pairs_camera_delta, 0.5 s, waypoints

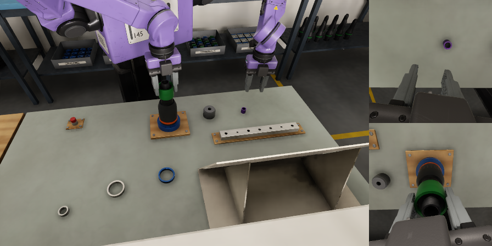R -60 -109 700, 1 69 72, -95 22 -20, 49. L 261 -133 825, 1 69 72, -100 -2 4, 42. Base. Camera 601, -2 -69 -72

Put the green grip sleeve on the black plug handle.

R: position x=+0 y=+10 z=+10 rotation rx=+0.0 ry=+0.0 rz=-0.1 grip=-10 | L: position x=-1 y=+0 z=-1 rotation rx=+0.2 ry=+0.1 rz=+0.0 | base forward=+0 left=+0 turn_left=+0.0
